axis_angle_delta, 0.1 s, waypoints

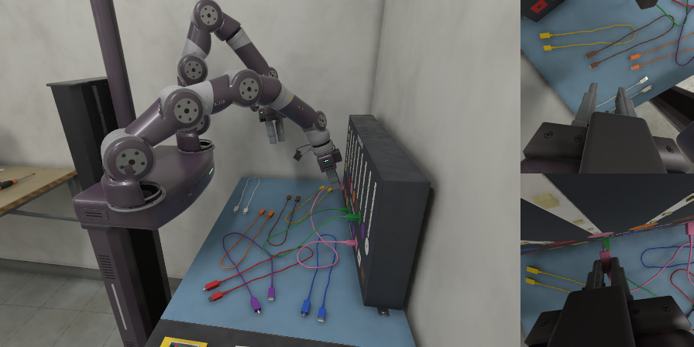R 551 156 146, 36 0 -93, -1 -100 -1, 15. L 340 290 256, 18 -16 -97, -68 -74 -1, 30. Base. Camera 464 -731 562, -17 90 -40, 98 17 -3

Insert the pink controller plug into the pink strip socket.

right position: 1.0 0.2 0.0; rotation: -0.22 0.59 0.77 0.3; gripper: 0.0
left position: 0.0 0.0 0.0
base: -0.1 0.0 0.0
